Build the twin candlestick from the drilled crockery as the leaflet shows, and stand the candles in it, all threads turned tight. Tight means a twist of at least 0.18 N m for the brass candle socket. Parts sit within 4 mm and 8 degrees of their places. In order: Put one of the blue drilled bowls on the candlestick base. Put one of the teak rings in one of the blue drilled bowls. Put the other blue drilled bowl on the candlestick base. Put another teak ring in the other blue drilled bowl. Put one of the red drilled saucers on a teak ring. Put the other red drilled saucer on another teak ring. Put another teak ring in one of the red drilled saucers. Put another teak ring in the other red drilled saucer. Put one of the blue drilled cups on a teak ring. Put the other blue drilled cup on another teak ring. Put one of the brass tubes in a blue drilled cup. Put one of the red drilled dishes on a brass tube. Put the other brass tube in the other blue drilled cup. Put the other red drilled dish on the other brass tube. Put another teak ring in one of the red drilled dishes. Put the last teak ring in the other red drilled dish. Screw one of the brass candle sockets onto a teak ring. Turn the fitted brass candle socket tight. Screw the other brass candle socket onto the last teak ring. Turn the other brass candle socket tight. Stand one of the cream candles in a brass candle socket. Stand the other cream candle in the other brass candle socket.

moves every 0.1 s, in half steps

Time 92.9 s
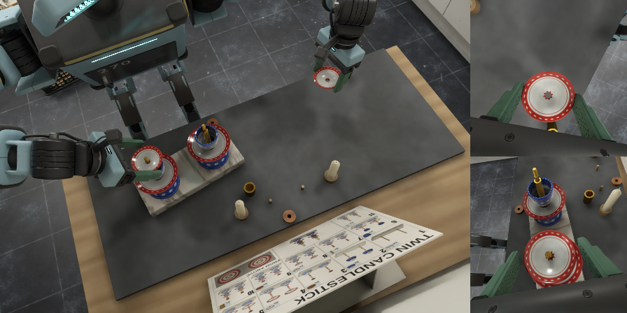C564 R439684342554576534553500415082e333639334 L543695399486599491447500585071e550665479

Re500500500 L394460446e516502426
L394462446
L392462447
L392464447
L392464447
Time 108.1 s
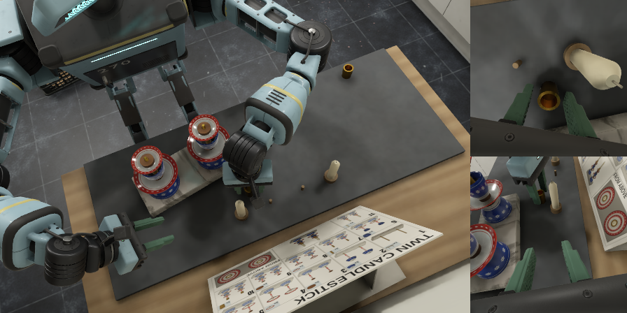C564 R448698305565564541553500415039e350669327 L494721335500600501400500496044e532668402

L500500500500500500460
L500500500500500500470
hold
hold
L500486500e499486498
L500468500500496500500
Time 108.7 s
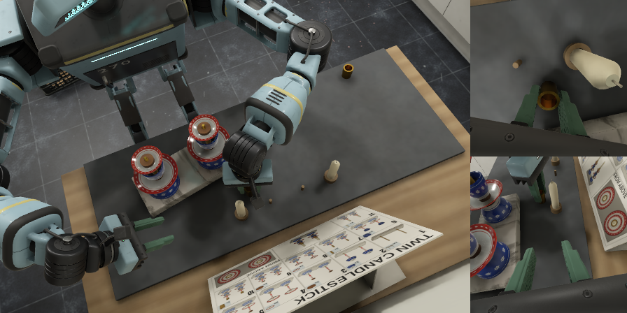C564 R448698305565564541553500415039e350670327 L494720336500600501400500496028e532667402

L496438500498482501500
L491416500500466500500
L483394501500454500500
L474386505500448500500
L464384511500446500500e478434490
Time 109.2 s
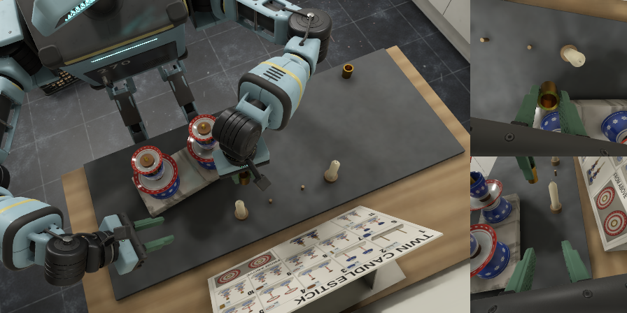C564 R448698305565564541553500415039e350670327 L491697336500600500406500465028e530656401

L455384517500444500500e475414498
L447392529499444498500e475408507
L442404543500444500500e476410515
L432424560500444500500e483426521
L428446575500446500500e487444521
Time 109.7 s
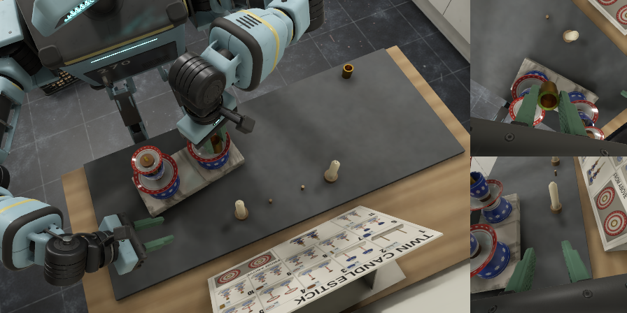C564 R448698305565564541553500415039e350669327 L476670345500600499436500423028e524634403

L435480581500450500500e499466522
L448510575501454502500
L469526555501464502500e513504510
L488530532501476502500
L498522512501488502500
